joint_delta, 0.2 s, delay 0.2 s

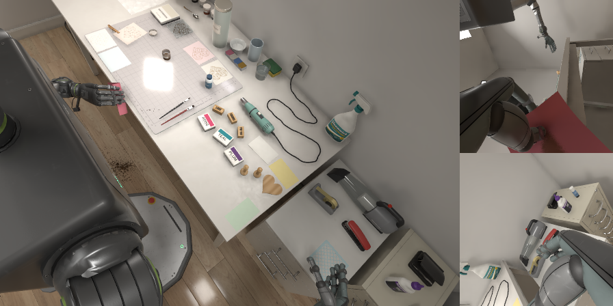R joints -25 62 107 -94 11 -105, 492 -541 960, 64 75 -20, 63 -65 -43, 114, tips 18 -13 147, 25 124 148, 5 125 149, -15 125 145, -33 123 122. L joints -26 39 71 -25 78 -2, 307 484 781, 90 -29 -32, 7 84 -54, 4, tips 17 -45 147, 25 -67 149, 4 -67 149, -15 -68 145, -33 -70 130. Torso joints 807. Camera 172 -311 1752, 35 27 -90, 78 -61 12

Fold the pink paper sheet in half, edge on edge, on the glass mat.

L500500500500500500496t501491497i500505498m500502499r500506500l500506500
